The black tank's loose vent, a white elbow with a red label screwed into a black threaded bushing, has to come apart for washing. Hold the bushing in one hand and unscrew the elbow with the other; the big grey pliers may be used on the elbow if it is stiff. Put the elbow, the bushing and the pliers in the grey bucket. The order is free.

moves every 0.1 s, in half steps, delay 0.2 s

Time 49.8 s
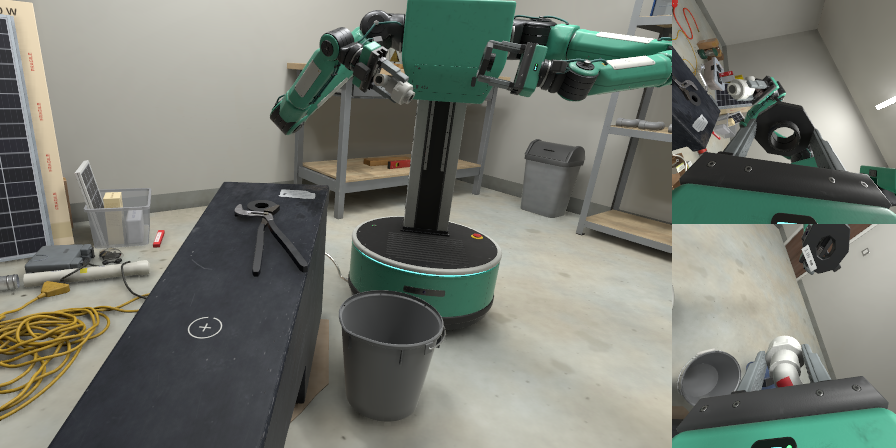C519 R542511533575549455516421441051e463539623 L590491533404485525523408531075e727483553

R510546484555548489500e528516469
R508546485553550492500e533518466
R508546485553552492500
R508546487551554492500
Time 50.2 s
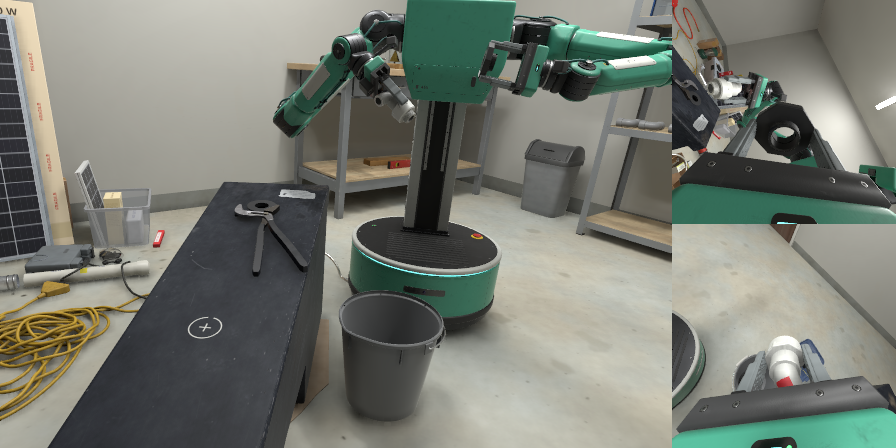C519 R544522529563562454485452414051e466541618 L590491533404485525523408531075e728483553

R508546489549556492500
R506546487547558493500 L500498502
R504548489545558493500e548524472
R505548491543558493500e553524474
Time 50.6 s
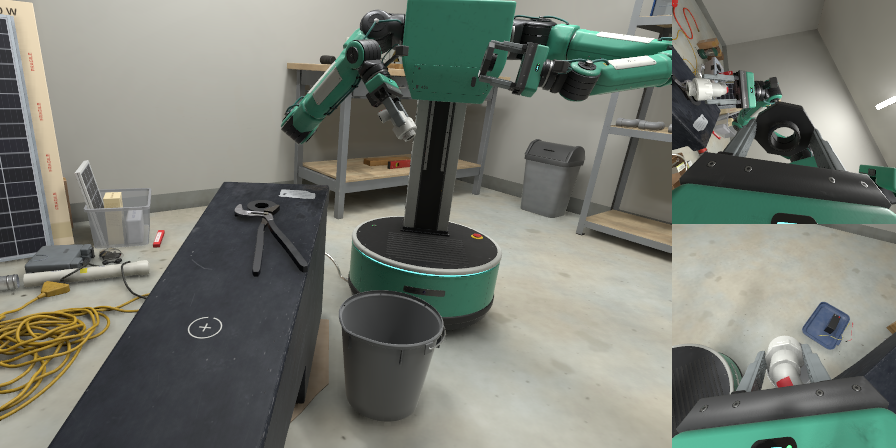C519 R546532525550576458448487416051e474544611 L590491533404485525523408531075e728483553

R505548491544560495500e553522474
R505546491542562495500e534506470
R507546493540562498500e505486467
R505546493538562498500e484470462
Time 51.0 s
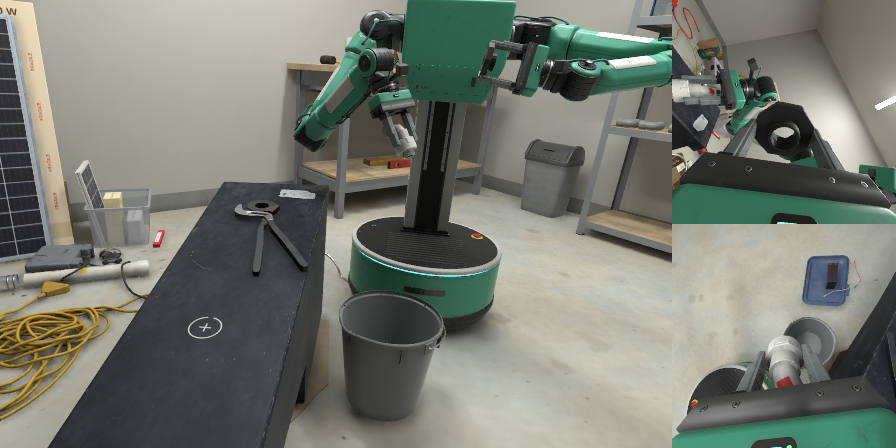C519 R547543523537586466417514446051e484549606 L590491533404485525523408531075e728483553

R505546491538564498500e480464461
R505546491536564500500e483464458
R505546493535564503500e487464457
R505546495535566503500e500472460
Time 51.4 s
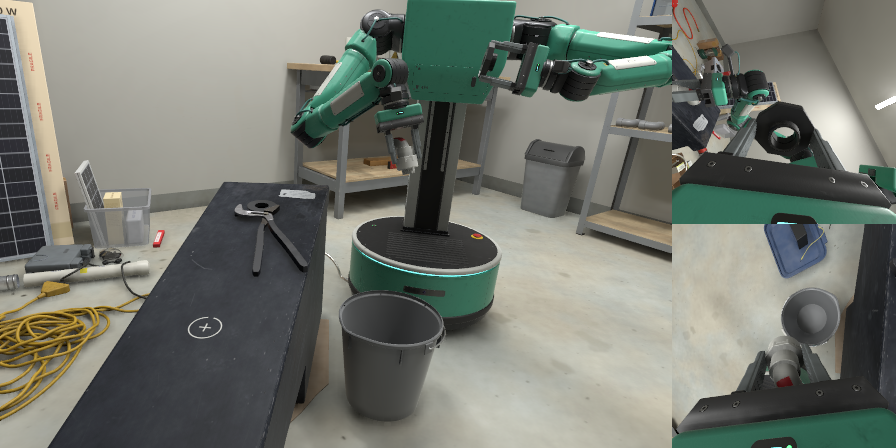C519 R548553521525594477403524494051e483545599 L590491533404485525523408531075e728483553

R505546493533566503500e508476460
R509550491533566505500e512476460
R510560488531566507500e529492465
R514578484530566509500
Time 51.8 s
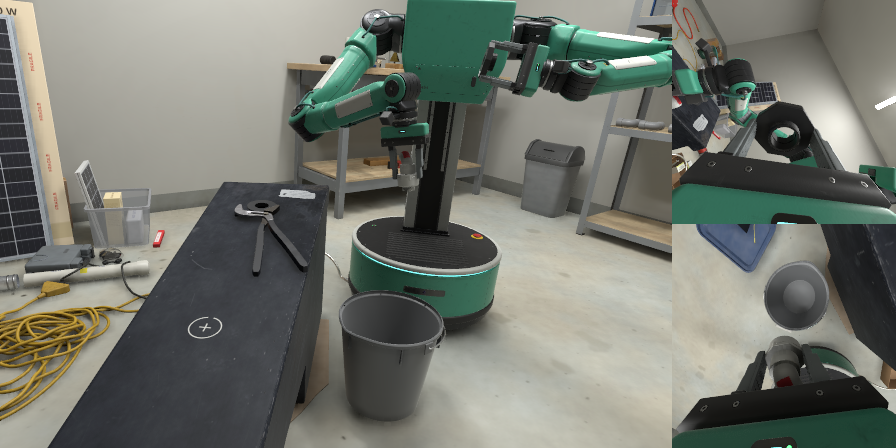C519 R549564519515599492412517545051e482538590 L590491533404485525523408531075e728483553

R518594483526560510500
R514602484520546509500
R508600489513532506500
R505580495505516503500
